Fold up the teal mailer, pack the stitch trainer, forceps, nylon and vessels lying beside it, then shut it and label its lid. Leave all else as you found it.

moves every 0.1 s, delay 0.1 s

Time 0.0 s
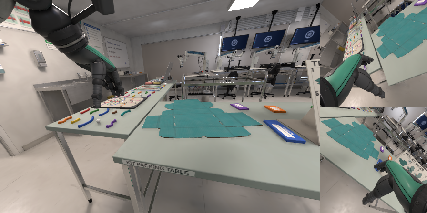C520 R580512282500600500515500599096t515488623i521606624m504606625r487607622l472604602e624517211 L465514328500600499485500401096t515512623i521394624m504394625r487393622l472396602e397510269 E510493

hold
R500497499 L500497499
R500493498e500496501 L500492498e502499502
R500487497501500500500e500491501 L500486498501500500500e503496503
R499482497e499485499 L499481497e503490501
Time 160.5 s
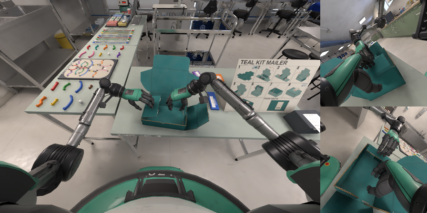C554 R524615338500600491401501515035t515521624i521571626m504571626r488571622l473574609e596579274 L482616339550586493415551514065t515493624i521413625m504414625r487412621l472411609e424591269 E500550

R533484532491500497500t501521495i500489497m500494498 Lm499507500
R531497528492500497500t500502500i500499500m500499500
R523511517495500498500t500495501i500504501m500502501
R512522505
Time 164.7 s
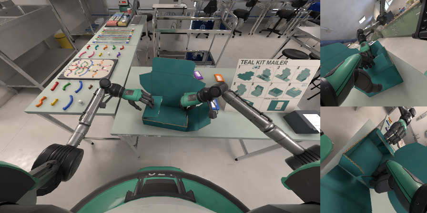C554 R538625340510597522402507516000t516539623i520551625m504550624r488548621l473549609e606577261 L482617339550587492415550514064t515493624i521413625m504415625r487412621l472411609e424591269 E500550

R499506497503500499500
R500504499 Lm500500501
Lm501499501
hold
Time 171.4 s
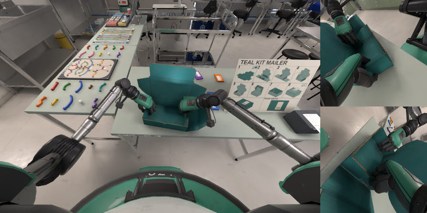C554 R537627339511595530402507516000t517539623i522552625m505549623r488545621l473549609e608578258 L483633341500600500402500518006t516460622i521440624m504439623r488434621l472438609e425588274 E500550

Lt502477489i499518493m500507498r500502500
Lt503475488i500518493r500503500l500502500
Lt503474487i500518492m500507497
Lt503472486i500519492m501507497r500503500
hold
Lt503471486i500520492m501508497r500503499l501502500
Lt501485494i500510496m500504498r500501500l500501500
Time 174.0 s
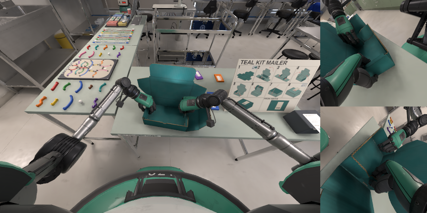C554 R537627339511595530402507516000t517539623i522552625m505549623r488545621l473549609e608578258 L483632342500600500402500518008t515463622i519440625m503439624r488439620l472439609e426588276 E500550

L501500505i500501499m501502500
hold
Lt499497499
Lm500502499
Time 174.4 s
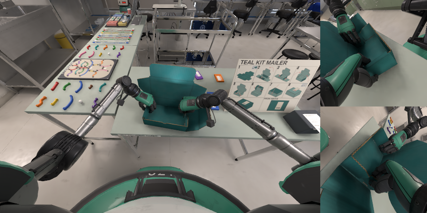C554 R537627339511595530402507516000t517539623i522552625m505549623r488545621l473549609e608578258 L483632344500600500402500519008t516463623i520440624m504440624r488439620l472439609e427587277 E500550

Lt500491497i501503499m500501500r500503501l501501500
Lt502479491i500510497m500505499
L500500501t504468484i500516494m500508497
Lt504470484r500505498
L501500501499500500500t504470484i499516493m500509496r500506498l500502500
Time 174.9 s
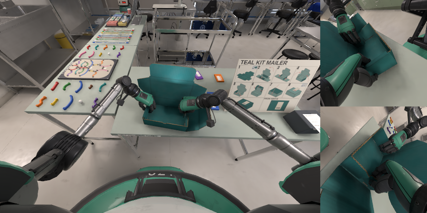C554 R537627339511595530402507516000t518539623i522552625m505549623r488545621l473549609e608578258 L483632344500600500402500519004t516460622i521441624m504441624r488440622l473439609e427587277 E500550

Lm501509496
hold
Lr501506498l500502500
hold
Rt501517493i499490496m500496498r500499499
Rt499500500i500499500m500499500r500499500
Rt500499500i500501500m500501500r500501500l500501500
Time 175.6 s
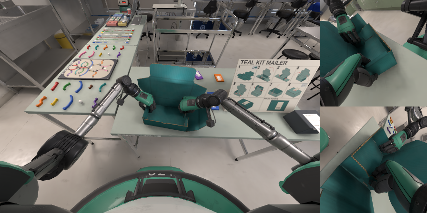C554 R537627339511595530402507516000t518539623i522552625m505549623r488545620l473549609e608578258 L483632344500600500402500519004t516460622i520442624m504441624r487441621l473441610e427587277 E500550

Rt500499500i500502500m500502500r500502500l500502500
Rt501500499i500503500m500503500r500503500l500503500
Rt500499499i500503500m500503500r500503500l500504500
Rt499492500i500510500m500512501r500514501l499513501
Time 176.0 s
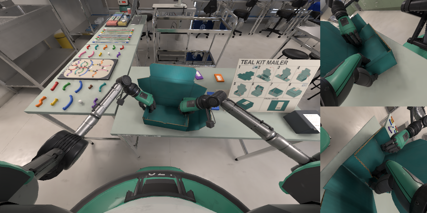C554 R538630338512595529402507516002t517536623i522554625m505551624r488547620l473550608e607578257 L483632344500600500402500519003t516460622i520442624m504441624r487441621l473441610e427587277 E500550

Rt498489501i500512500m500514501r500518501l499516501
Ri499510500m500513501r500515501
Rt499496501m499507501r499509500l500508500
Rl501504500 Lt502471485r501505498
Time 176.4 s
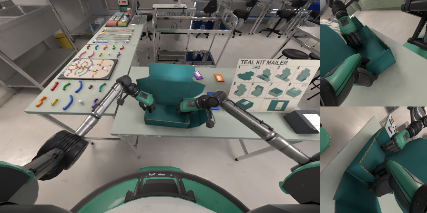C554 R538630338512595529402507516023t516527624i522566625m505564625r488564622l472566609e607578257 L483632344500600500402500519003t517459622i519441624m504441624r488442621l473442609e427587277 E500550

hold
hold
hold
R500484500
R500467500
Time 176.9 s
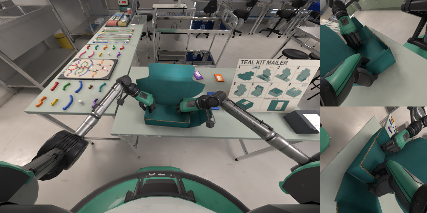C554 R538630339512595529402507516026t515526624i521567625m504567625r487567621l473569609e607578257 L483632344500600499402500519003t517459622i519441624m504441624r488443621l473442609e427587277 E500550

R500456500
R498456498499500502500
R493465489496500507500
R488476479494500513500
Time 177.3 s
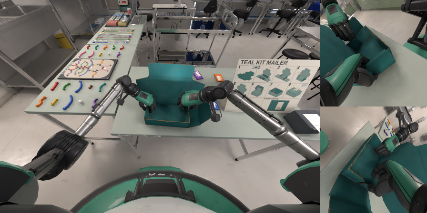C554 R537614338511595529401506516026t515526624i521567625m504567625r487567621l473569609e610574259 L483632344500600499402500519003t517459622i519441624m504441624r488443621l473442609e427587277 E500550

R485488473492500516500
R484495472491501517500
R483499471491501518500
R483499471492501518500
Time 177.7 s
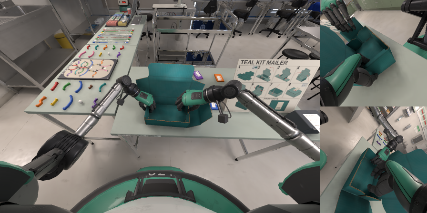C554 R531607328491598519402488517026t515526624i521567625m504567625r487567621l473569609e613573254 L483632344500600499402500519003t517459622i519441624m504441624r488443621l473442609e427587277 E500550

R485499474492500516500
R488499478493500513500
R492499487496500508500
Lt501472485i501518493
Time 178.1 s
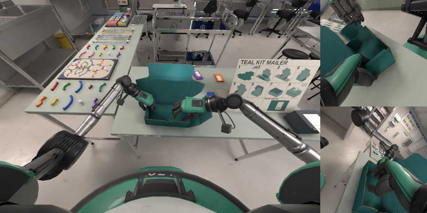C554 R524607317469595509407468520026t515526624i521567625m504567625r487567621l473569609e614574246 L483632344500600499402500519003t517459622i519441624m504441624r488443621l473442609e427587277 E500550

hold
R500500500
Ri500501501
Rt514505500i501512502m500505502r500501501
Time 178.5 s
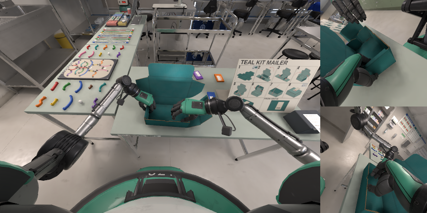C554 R523607316467594508408466520026t515526624i521567625m504567625r487567621l473569609e614574245 L483632344500600499402500519003t517459622i523441624m505441624r488443621l473442609e427587277 E500550

Rt539524492i502536498m500518504r499513503l498505500
Rt550544477i504556486m500551500r498533501l495515499
Rt537558461i504557476m500576479r496560488l490537489
R500500500t504559455i503539477m501564474r497558479l490544480
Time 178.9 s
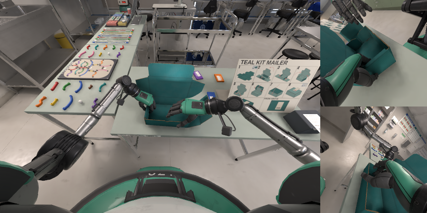C554 R523607316467594508408466520037t561554612i524612620m504601630r486590624l470579609e614574245 L483632344500600499402500518003t517459622i523441624m505442624r488443621l473442609e427587277 E500550

Rt491538469i502521484l493536478
Rt491517485i501509491m501512489
Rt492506497i501504495r499509491l498507492
Ri500503497r499507493 Lt499475487i497515494m500507497
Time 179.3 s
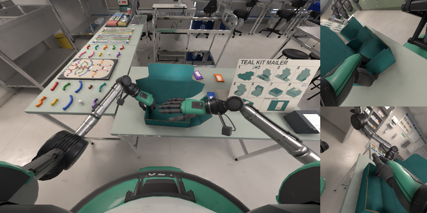C554 R523607316467594508408466520031t560602574i526642599m505653603r483639604l461621587e614574245 L483632344500600499402500518003t517459622i523441624m505442624r488443621l473442609e427587277 E500550

Ri500503497m500501498l499501499 Lt497482492i498511496m500504498r500504498
Rm500502498 Lt496488495i498508497m500503499r500503499
Ri500502498 Lt496492497i500506498m500502499
Lt496494498i500505499r500502499
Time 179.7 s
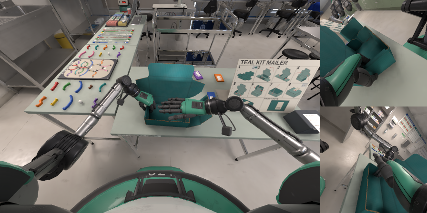C554 R523607316467594508408466520030t556604574i526643597m505654602r482645597l460623585e614574245 L483632344500600499402500519004t516460623i521440624m504441624r488443621l473442609e427587277 E500550

Lt496496499i500504499m500501500
Rm500499501 Lt496497499
R498501501i500499501 Lt497497499i500503499r500501499
R486506504500498500500 Lt498496499
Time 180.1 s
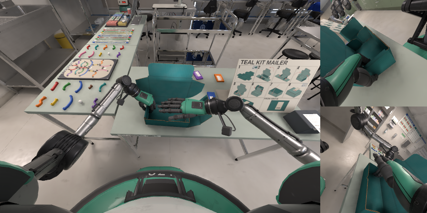C554 R523607316467594508408466520031t556604574i527645595m505654601r482645597l460623585e614574245 L483632344500600499402500519006t515461623i521440625m504441624r488443621l473442609e427587277 E500550

R473513507500496501500m500499501 Lr501500500
R462518511500495500500i500499501 Lt499496499r500499500
R456521512500495500500
R455523512500495500500
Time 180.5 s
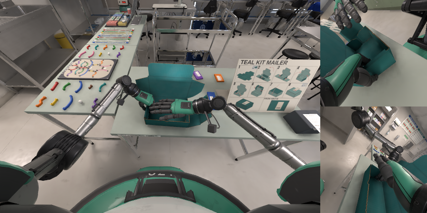C554 R511613319466594505407466515030t556604574i526644597m505653602r482645597l460623585e607581251 L483632344500600500402500518006t515462624i521440625m504441624r488442621l473442609e427587277 E500550

R458525509500496500500 Lt499497499r500499501
R467526506
R478525503
R490523501 Lt500497499
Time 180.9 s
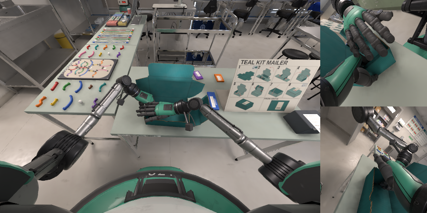C554 R495623322466594503406466511029t556604574i526643597m505653602r482645597l460623585e593589259 L483632344500600500402500518006t515462624i521440625m504441624r488441622l473442609e427587277 E500550

R497518499 Lr500501500
R501511499
R501504500
hold
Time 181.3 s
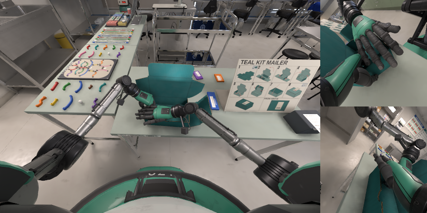C554 R494630322466594504407466511029t556604574i526643597m505653602r482645597l460623585e589591259 L483632344500600499402500518006t515462624i521440625m504441624r488442622l473442609e427587277 E500550

hold
R500500500
R500502500
R500505500
R500507500
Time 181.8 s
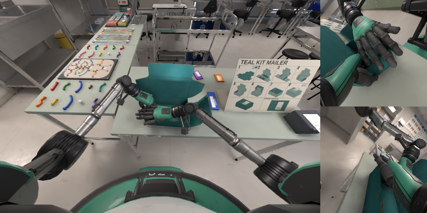C554 R494630322466594504407466511029t556604574i526643597m505653602r482645597l460623585e589591258 L483632344500600499402500518006t515462624i521440625m504441624r488442622l473442609e427587277 E500550

R500508500
R500507500
R500507500
R500508499
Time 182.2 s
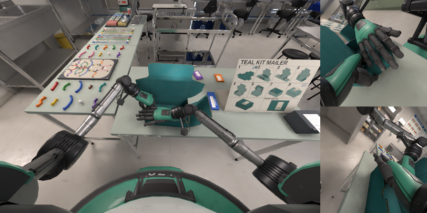C554 R494633322466594504407465511029t556604574i526643597m505653602r482645597l460624584e589592258 L483632344500600500402500518006t515462624i521440625m504441624r488442622l473442609e427587277 E500550

R500509499
R500510500 Lt501496499r500501500
R501511499l501497504
R501513499
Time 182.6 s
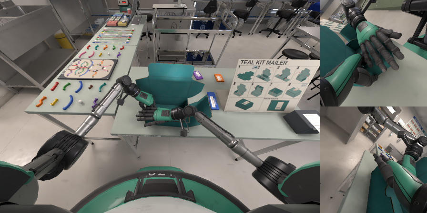C554 R493634323464593506407464510030t556604574i526643597m505654601r482646596l460626580e588592258 L483632344500600500402500518006t515462624i521440625m504441624r488442622l473442609e427587277 E500550

R501515499r500498502l501494507
R501517499r500497503l501493508
R501518498r500497504l501492510
R502519498m499497504
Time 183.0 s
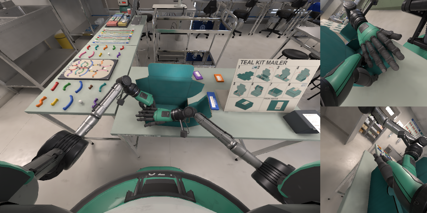C554 R493636323462592507408462510031t556604574i527644596m505656599r482646595l460627579e588593257 L483632344500600500402500518006t515462624i521440625m504441624r488442622l473442609e427587278 E500550

R502519498m499496505l501491511
R502520498r500495506l501490512
R502521498m500495506
R503522498m500494506r501494507l501489513
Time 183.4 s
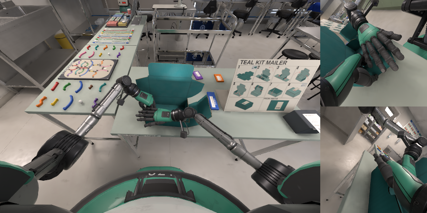C554 R493636324461592508409460509031t556604574i527644596m504656599r482647594l459627579e587593257 L483632345500600500402500518006t515462624i521440625m504441625r488442622l473442609e427587278 E500550

Rm500494506r501494507l501488514
R503522498i500498502m500495506r501494507 Lt503496499
R502522497m500495506
Rr501493508l502486516
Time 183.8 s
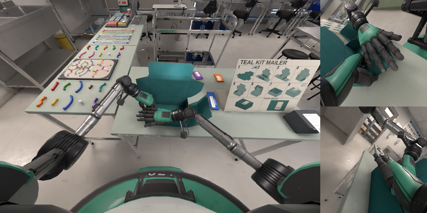C554 R493636324460591510409460509029t556604574i527643597m504654601r482647595l459627579e587593257 L483632345500600500402500518006t516462624i521440625m504441625r488442622l473442609e427587278 E500550

R503523497i500501499m500495506r501493508l502485516
R503523497493499493500m501495506r501493509l502483517
hold
Rr500492509l502483517
